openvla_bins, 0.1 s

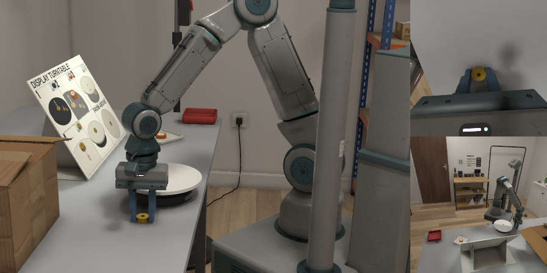R -141 179 1305, -2 95 30, -100 -4 5, 29. Base. Camera 580, 2 -95 -30

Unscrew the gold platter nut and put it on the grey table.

128 128 128 128 128 128 0 128 128 128
